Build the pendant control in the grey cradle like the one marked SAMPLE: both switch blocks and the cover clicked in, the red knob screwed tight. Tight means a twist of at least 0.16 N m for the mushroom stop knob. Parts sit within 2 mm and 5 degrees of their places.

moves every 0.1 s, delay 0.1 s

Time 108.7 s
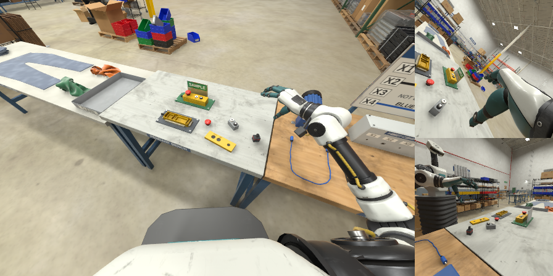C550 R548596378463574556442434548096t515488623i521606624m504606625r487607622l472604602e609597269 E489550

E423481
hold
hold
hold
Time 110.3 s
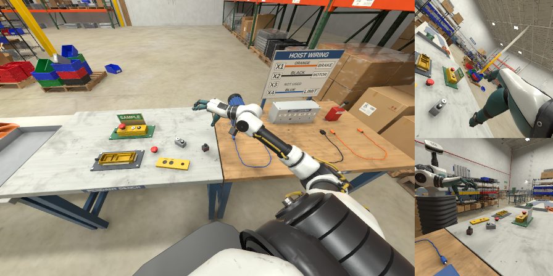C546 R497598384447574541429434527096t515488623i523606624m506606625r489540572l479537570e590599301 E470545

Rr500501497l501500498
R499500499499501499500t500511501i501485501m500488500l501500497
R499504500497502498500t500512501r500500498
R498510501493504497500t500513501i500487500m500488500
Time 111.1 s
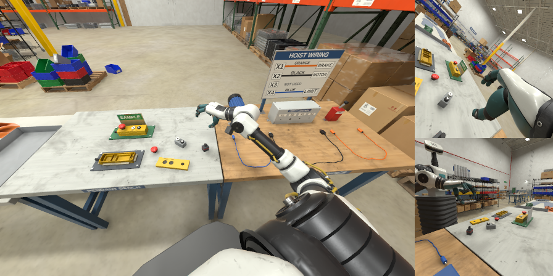C546 R497607385458585533428447545059t515509624i524581625m506585625r490540566l479539559e577611301 E470545

R498539504479518485500t500503500m500495500
R498540504480518484500t500502500i500498500m500498500
R498540504481519483500t501517498i499492499m500491498r500500499l500501498
R498538502484517484500t500505499i500497499m500497499r500500501l500501500
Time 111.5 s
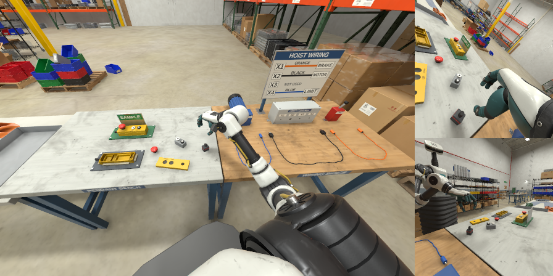C546 R498621386478596517434472570050t515513624i524579626m506579625r490540566l479539559e559620301 E470545

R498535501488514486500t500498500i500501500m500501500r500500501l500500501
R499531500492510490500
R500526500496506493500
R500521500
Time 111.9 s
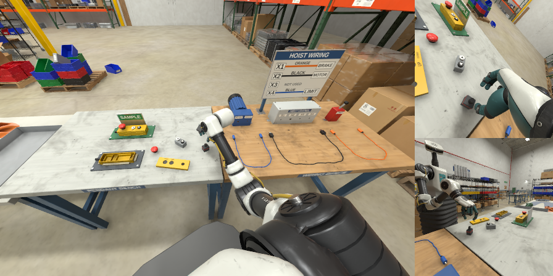C546 R498637386498600500447499585047t515516624i524578625m506578625r490540566l479539560e538624299 E470545

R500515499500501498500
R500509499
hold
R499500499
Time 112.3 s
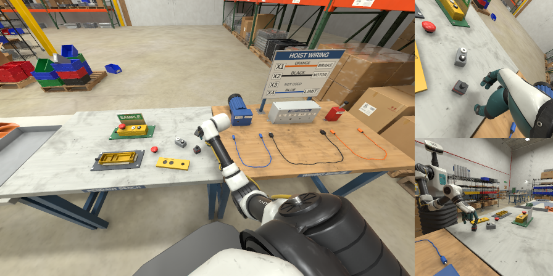C546 R498642386501600500448501586048t515515624i524578625m506578625r490540566l479539560e537625298 E470545

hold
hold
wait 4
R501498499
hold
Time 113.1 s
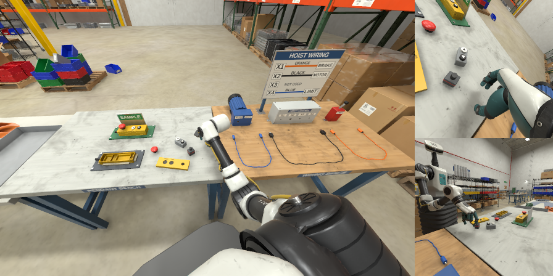C546 R498643386501600500448500586048t515515624i524578625m506578625r490540566l479539560e537625298 E470545

hold
R499498498
hold
R498498498
R495497497
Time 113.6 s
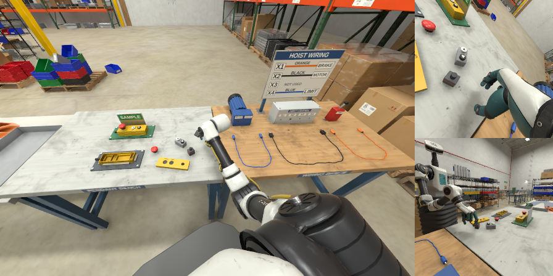C546 R498643386501600500448500586048t515515624i524578625m506578625r490540566l479539560e537625298 E470545

R489496495500499500500
R478495491
R468496488500498500500
R461497485500497500500
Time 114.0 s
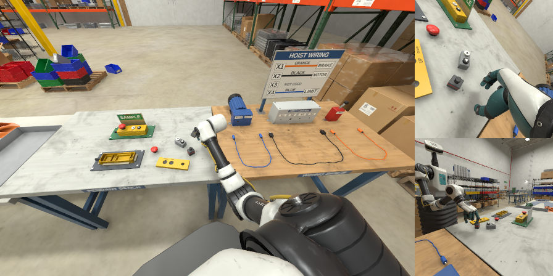C546 R493642384500600500448500585048t515515624i524578625m506578625r490540566l479539560e533625297 E470545

R460499485500497500500
R467500487500497500500
R477502491
R489501495
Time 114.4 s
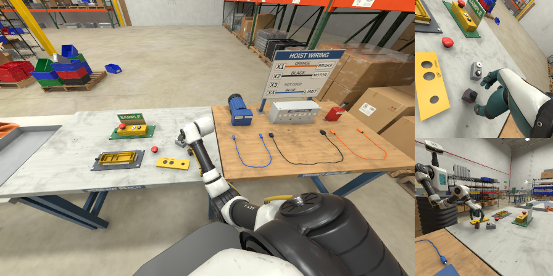C546 R479642379501600500444501583048t515515624i524578625m506578625r490540566l479539560e518625292 E470545

hold
R499499499
hold
hold
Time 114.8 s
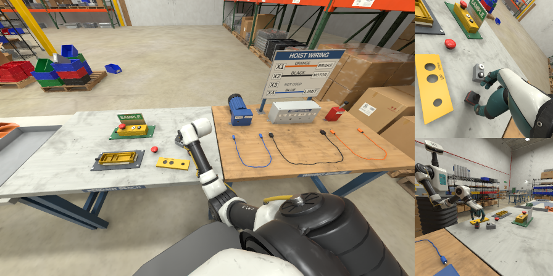C546 R477643379500600500444501583048t515515624i524578625m506578625r490540566l479539560e516625291 E470545

hold
R499501498t500501500
R499506498500499501500t500512498i500495499m500495499r500500499l500500499
R499512498t500503500i500497500m500497500
R500516499500498500500t501516497i499492499m500492498r500500498
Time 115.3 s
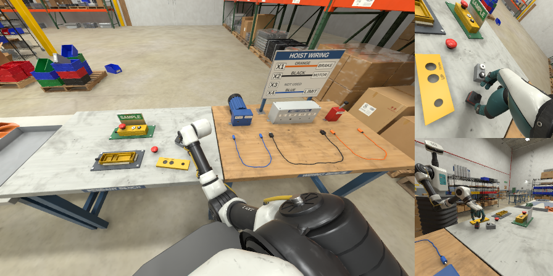C546 R477645379500600500443500582040t515521624i524576625m506576625r490540566l478539559e517625291 E470545

R500518498t500496501i500500501m500500501r500500501
R499517498r500500501l501500501
R499512499
R499508499
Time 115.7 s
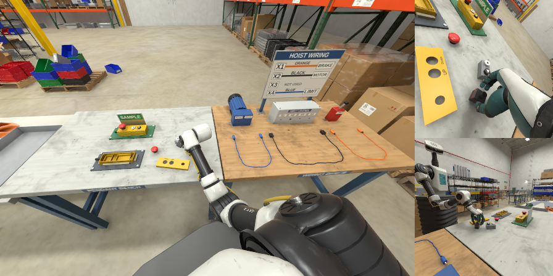C546 R477652379500600499442501582040t515519624i524575626m506575625r490540566l479539560e518626289 E470545

R500503499
R500501498
hold
hold
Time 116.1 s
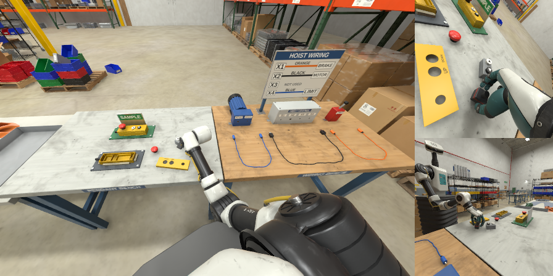C546 R477654379500600499442501582041t515518624i524575626m506575625r490540566l479539560e519627289 E470545

hold
Rt500506500i500494500m500495500
hold
Ri500493500m500495500
Rt500504500i500493500m500495500
Rt500504500i500493500m500495500
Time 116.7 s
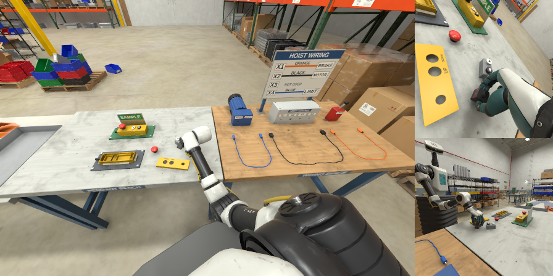C546 R477654379500600499442500582030t515524624i524568626m506570625r490540566l479539560e519627289 E470545

Rt500499500i500498500m500495500
Rm500494500
Rt501514496i499491497m500494497r500500498l500500499
Rt503530491i498484495m500490495r500500497l500500497
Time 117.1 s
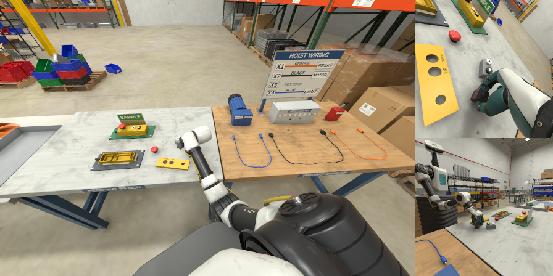C546 R477654379500600499442500582028t515522625i524565626m506565626r490540566l479539560e519627289 E470545

Rt504540484i497480492m499486492
Rt504538485m499485493r500500497l501500497
Ri497480493m499484493r500500497l501501497
Rt505536485
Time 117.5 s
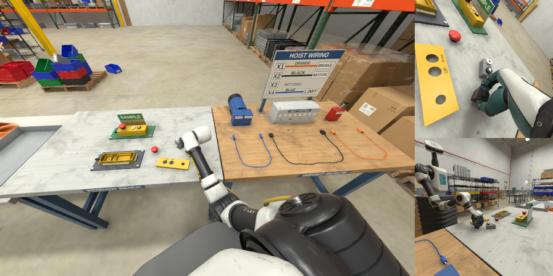C546 R477654379500600499442500582024t514526624i523564626m506565625r490540562l479539556e519627289 E470545

Rr500500497l500500498
Rr500500497l500500498
R500497499
R500492499i497479492r500501498l500501498
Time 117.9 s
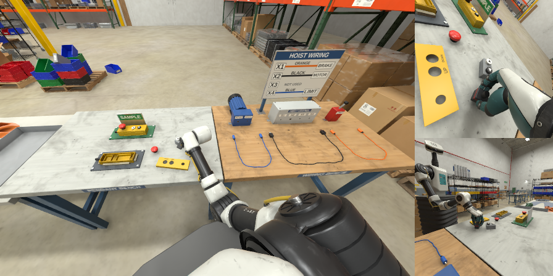C546 R477654379500600499442500582024t515526624i524565626m506565625r490540559l479540553e519627289 E470545

R500484499
R499473499
R499466499r500501499l500501499
R499467499
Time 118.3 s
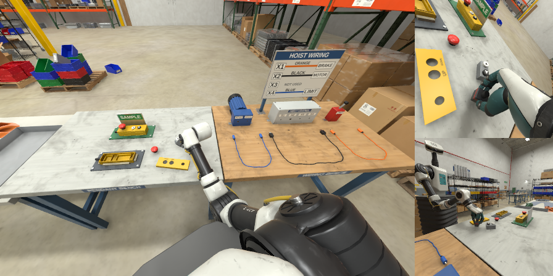C546 R477647379500600500442500582024t515526624i524564626m506565625r490540558l479541552e518626290 E470545

R500476499
R500487499r499501499
R500493499
hold
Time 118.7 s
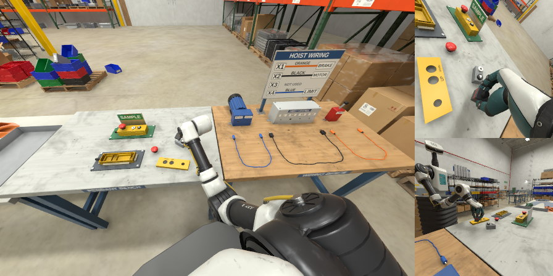C546 R477639379500600499442500582024t515526624i524564626m506565625r490542557l478542551e516624293 E470545

Rr500502499
hold
B501500503
B503499511
R499499499 B505497524
